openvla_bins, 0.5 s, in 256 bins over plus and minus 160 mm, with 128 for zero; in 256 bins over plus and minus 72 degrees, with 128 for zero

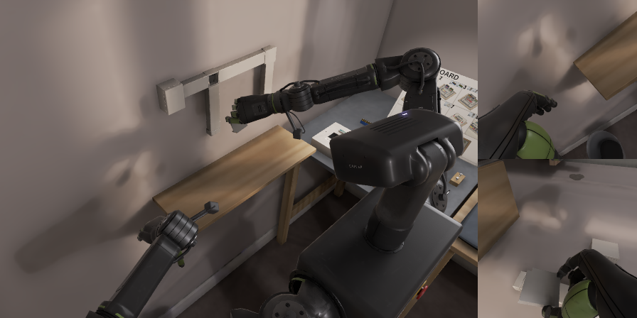R -7 -137 1080, -49 -9 87, -83 35 -43, 27, tips 15 19 125, 16 76 125, 6 45 63, -10 43 56, -22 42 51. L -183 227 890, -1 74 67, 67 51 -54, 96, tips 15 12 123, 21 -106 124, 4 -106 125, -13 -107 122, -28 -104 102. Base. Camera 1769, 1 -74 -68

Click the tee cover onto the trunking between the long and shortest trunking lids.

122 116 110 155 131 106 31 128 128 128 128 128 128 128 128 128 128 128 128 128 128 128 128 128 128 128 128 128 255 128 128 128 128 128 128 128 128 128 128 128 128 128 128 128 128 128 128
